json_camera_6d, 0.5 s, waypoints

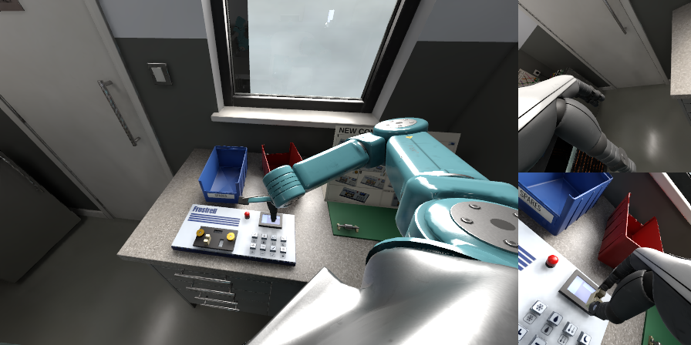R 47 129 552, -1 82 57, 15 -56 81, 9, tips 15 29 125, 15 63 126, 7 45 62. L -485 141 163, 0 75 66, 60 53 -60, 96, tips 15 12 123, 21 -106 124, 4 -106 125. Base. Head -37 41. Camera 565, 0 -75 -66
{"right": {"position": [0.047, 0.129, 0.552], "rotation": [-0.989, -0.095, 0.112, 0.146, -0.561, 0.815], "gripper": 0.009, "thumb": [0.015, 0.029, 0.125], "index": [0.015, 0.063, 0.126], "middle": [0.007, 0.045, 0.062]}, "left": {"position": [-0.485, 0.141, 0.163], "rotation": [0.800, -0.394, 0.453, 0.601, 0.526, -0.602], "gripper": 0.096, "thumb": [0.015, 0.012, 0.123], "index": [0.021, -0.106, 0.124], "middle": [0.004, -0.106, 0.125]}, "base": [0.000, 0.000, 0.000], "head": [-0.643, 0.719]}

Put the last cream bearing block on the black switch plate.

{"right": {"position": [-0.087, 0.171, 0.518], "rotation": [-0.991, -0.084, 0.101, 0.131, -0.640, 0.757], "gripper": 0.000, "thumb": [0.016, 0.044, 0.121], "index": [0.018, 0.048, 0.122], "middle": [0.007, 0.045, 0.062]}, "left": {"position": [-0.485, 0.141, 0.163], "rotation": [0.800, -0.396, 0.451, 0.600, 0.527, -0.602], "gripper": 0.096, "thumb": [0.015, 0.012, 0.123], "index": [0.021, -0.106, 0.124], "middle": [0.004, -0.106, 0.125]}, "base": [0.000, 0.000, 0.000], "head": [-0.643, 0.719]}
